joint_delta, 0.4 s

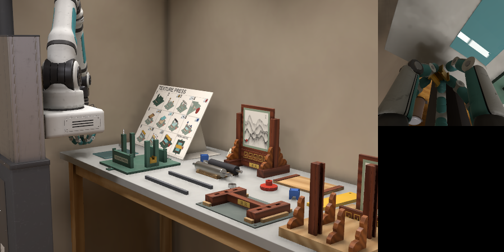R joints -58 24 131 1 25 166, 262 328 64, 0 0 -100, -31 -95 0, 18, tips 0 -21 147, 25 -7 145, 8 13 144, -8 13 145, -27 -9 146. Torso joints 693. Base. Camera -562 -1677 494, 55 82 -17, 83 -56 0

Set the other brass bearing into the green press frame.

R568393516494610367485t500515492i517494502m500490496r501489495l483495501
